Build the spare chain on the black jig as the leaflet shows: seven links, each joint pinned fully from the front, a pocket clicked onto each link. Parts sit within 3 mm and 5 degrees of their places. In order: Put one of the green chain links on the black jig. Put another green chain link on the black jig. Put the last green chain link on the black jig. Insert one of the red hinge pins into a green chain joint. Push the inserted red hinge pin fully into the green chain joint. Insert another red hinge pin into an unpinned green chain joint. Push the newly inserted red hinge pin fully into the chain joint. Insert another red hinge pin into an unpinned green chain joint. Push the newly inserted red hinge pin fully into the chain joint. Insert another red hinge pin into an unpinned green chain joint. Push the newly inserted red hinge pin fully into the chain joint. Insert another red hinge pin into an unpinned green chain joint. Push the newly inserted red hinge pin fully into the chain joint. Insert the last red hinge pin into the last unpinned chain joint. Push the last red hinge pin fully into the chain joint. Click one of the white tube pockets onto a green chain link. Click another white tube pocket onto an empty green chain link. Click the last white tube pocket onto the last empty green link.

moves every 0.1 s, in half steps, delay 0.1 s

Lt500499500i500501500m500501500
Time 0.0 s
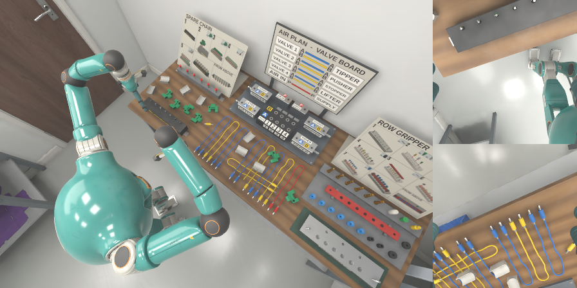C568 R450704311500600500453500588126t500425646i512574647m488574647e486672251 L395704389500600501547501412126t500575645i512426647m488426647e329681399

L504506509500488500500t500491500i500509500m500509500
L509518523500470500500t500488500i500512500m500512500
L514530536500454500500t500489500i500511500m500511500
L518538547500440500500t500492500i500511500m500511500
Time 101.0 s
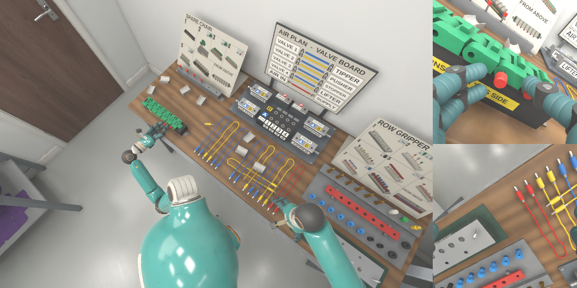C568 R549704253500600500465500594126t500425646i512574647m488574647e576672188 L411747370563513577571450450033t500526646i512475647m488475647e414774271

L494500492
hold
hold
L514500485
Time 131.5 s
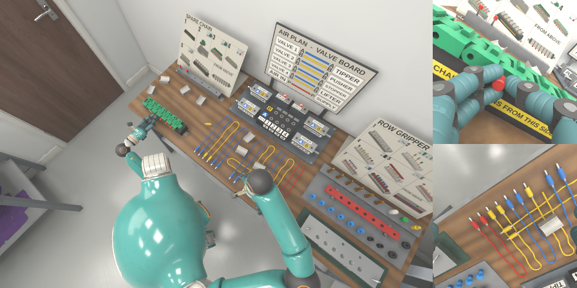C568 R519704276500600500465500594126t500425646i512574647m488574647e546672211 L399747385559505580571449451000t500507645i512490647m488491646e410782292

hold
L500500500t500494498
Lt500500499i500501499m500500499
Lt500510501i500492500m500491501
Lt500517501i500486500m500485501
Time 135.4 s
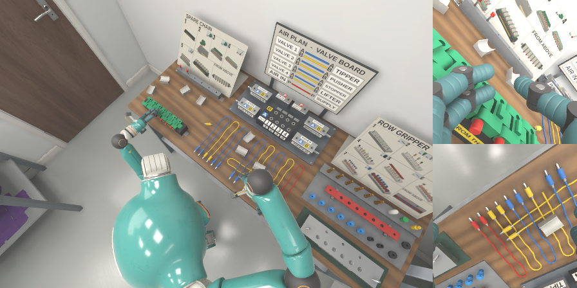C568 R519704276500600500465500594126t500425646i512574647m488574647e546672211 L406732390558524577559422480022t500520644i512480646m488481646e392777309

L536496576435476469500t500501501e462462606
L534498577435472469500e470456606
L534496577437468471500e459442593
L536498576439466472500e447428580
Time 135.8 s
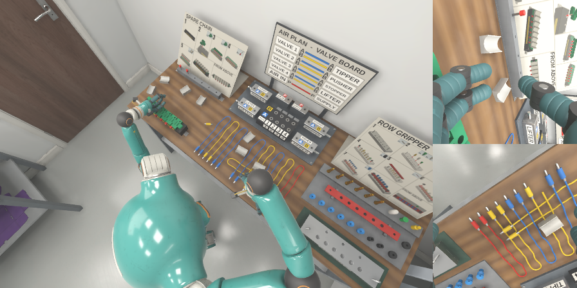C568 R519704276500600500465500594126t500425646i512574647m488574647e546672211 L414731407553547570538413530025t500522646i512479646m488479647e383767331

L536498576442462475500e450418577
L536500576442458477500e471418584
L536498578443454479500e488414588
L536498578445452481500e498408584
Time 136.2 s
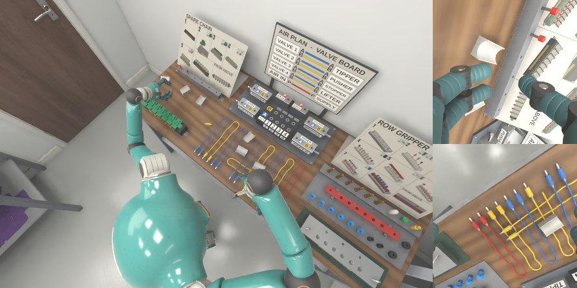C568 R519704276500600500465500594126t500425646i512574647m488574647e546672211 L421731422546565560511428569025t500522646i512479646m488479647e376753345

L536498578448450484500e515408581
L536498578450446487500e528408576
L538498578452444487500e541406573
L538500576455444490500
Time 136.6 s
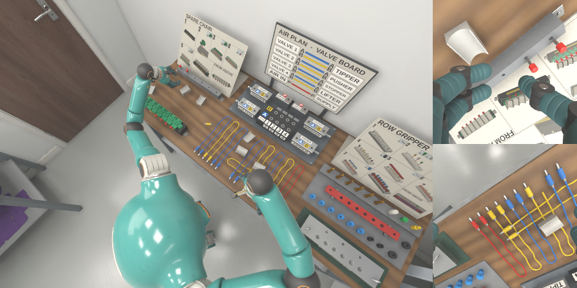C568 R519704276500600500466500594126t500425646i512574647m488574647e546672211 L430731441533584543468467589025t500522646i512479646m488479647e382727367

L535502571460446495500
L534500567464448498500
L530514558470454497500
L524538546478462499500
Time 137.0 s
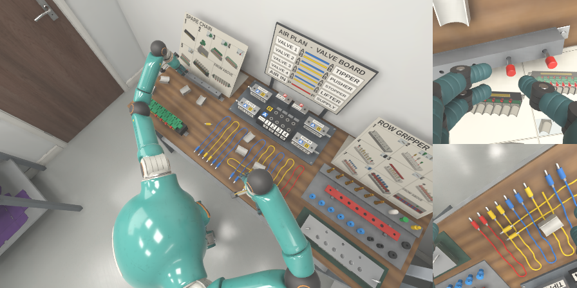C568 R519704276500600500465500594126t500425646i512574647m488574647e546672211 L437732456522594527434494575025t500522646i512479646m488479647e399709379

L514550530488474499500
L508546512496490499500
L503534503
L502516500
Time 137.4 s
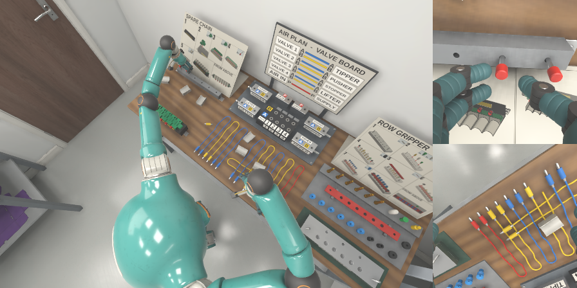C568 R519704276500600500465500594126t500425646i512574647m488574647e546672211 L439742461518596522423500564025t500522646i512479646m488479647e405709381

hold
hold
hold
L498500498t500495500i500505500m500505500
L497500495500498498500
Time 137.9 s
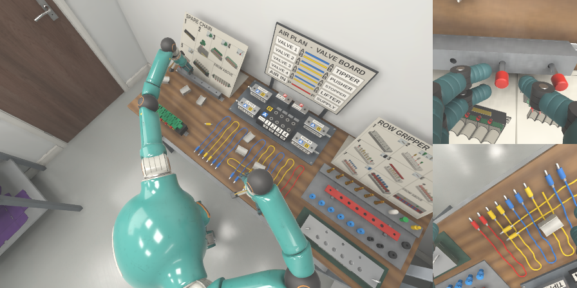C568 R519704276500600500465500594126t500425646i512574647m488574647e546672211 L439743461518596522423500564025t500522646i512479646m488479647e404709380

L497500495t500495500i500505500m500505500
Lt500495500i500505500m500505500
Lt500495500i500505500m500505500
Lt500495500i500505500m500505500
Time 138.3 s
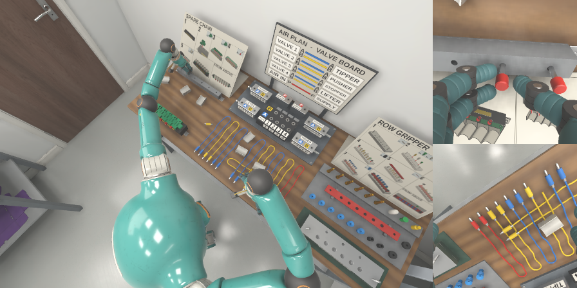C568 R519704276500600500465500594126t500425646i512574647m488574647e546672211 L439743460519596523422500563012t500515646i512486647m488486647e403710380

Lt500495500i500505500m500505500
Lt500495500i500505500m500505500
Lt500499500i500501500m500501500
Lt500496498i500502499m500503499
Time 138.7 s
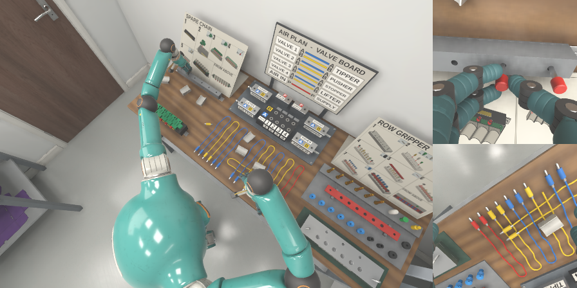C568 R519704276500600500465500594126t500425646i512574647m488574647e546672211 L439743460519596523422500563004t500511646i512490647m488490647e403710380

Lt500493496i500505497m500505497
Lt500492496i500506497m500506497
L500496500t500492497i500506498m500506498
L500478500m500506498
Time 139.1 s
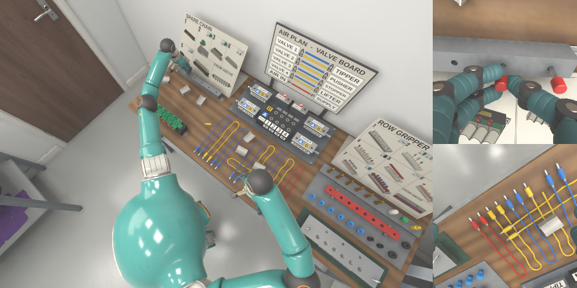C568 R519704276500600500465500594126t500425646i512574647m488574647e546672211 L439743460519596523422500563002t500510645i512490646m488490646e403710380

L500456500
L500442500500502500500t500493497
L497440495502506500500
L486456478510520500500
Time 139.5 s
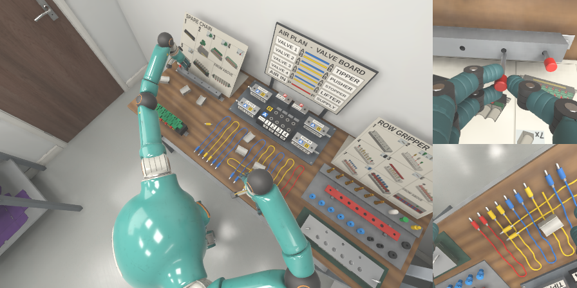C568 R519704276500600500465500594126t500425646i512574647m488574647e546672211 L439731460520595523424500565001t500509645i512490647m488491647e404703381

L472474459519534498500e437554478
L460486450525544497500
L452498440533552501500e407570450
L446508428538558502500e398572434
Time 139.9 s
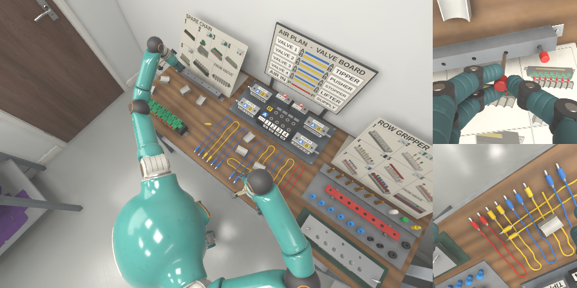C568 R519704276500600500465500594126t500425646i512574647m488574647e546672211 L431728449529590533448485584001t500509645i512491647m488491647e387717373

L444510422542562505500
L448512423546562506500
L449516425547558509500
L447516425549556511500
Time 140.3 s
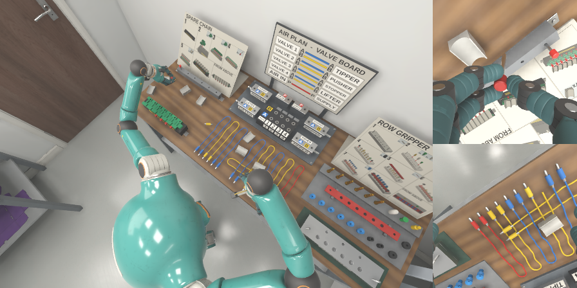C568 R519704276500600500465500594126t500425646i512574647m488574647e546672211 L419730433542578547490452587001t500509645i512491647m488491647e370734354

L447514425552554514500e463574399
L449514425554552514500
L451514425556548517500
L449514427557544519500
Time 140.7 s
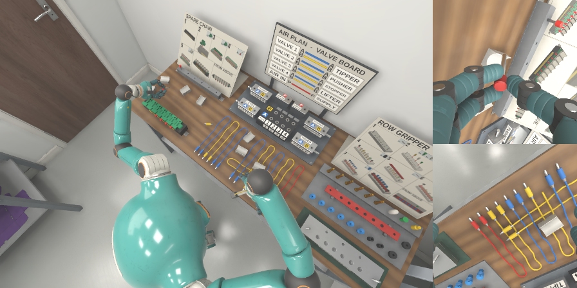C568 R519704276500600500465500594126t500425646i512574647m488574647e546672211 L408732416554562558527423557001t500509645i512491647m488491647e363749331

L449514427559542521500e510560392
L449514427563538522500e525558397
L449514427564534525500e533552401
L449514427564532527500e539544410
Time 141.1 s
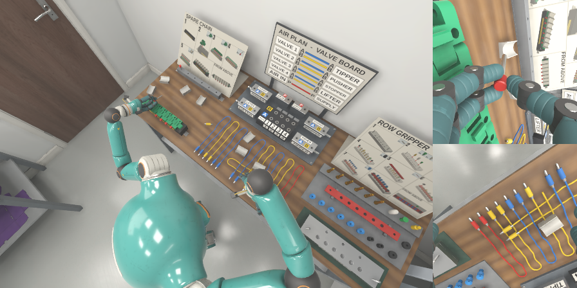C568 R519704276500600500465500594126t500425646i512574647m488574647e546672211 L397735400562542566552415506001t500509645i512491647m488491647e368762307

L449516427566528527500e547540420
L448524429566524527500e555538430
L451540434564520527500
L460554442556516523500
